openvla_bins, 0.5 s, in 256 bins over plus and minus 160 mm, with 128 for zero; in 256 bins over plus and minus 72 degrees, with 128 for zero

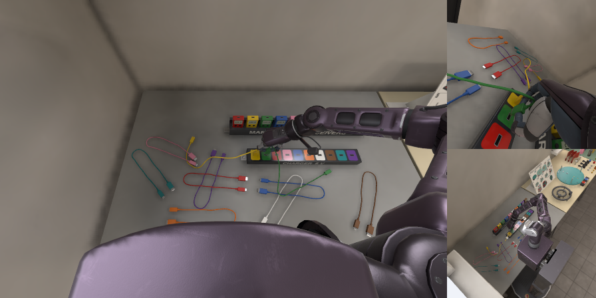R 156 6 639, -5 45 89, -100 -3 -4, 6, tips 15 25 91, 16 50 92, 6 37 53, -8 36 47, -19 35 43. Base. Head 0 63. Camera 1430, 0 -45 -89

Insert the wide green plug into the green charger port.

128 128 128 128 128 128 0 128 129 127 128 128 128 128 128 128 128 128 128 128 128 128 128 128 128 128 128
